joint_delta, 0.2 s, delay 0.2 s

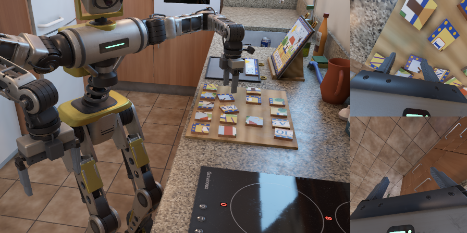R joints -32 118 22 101 111 -73 22, 410 -397 72, 0 0 -100, 0 100 0, 110. L joints 102 92 -98 125 -89 93 94, 314 381 50, 0 1 -100, 88 -48 0, 67. Torso joints 399. Base. Camera 1072 -652 584, -63 62 -47, 69 72 1

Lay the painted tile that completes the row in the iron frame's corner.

L483439501514505475487500 B500500500
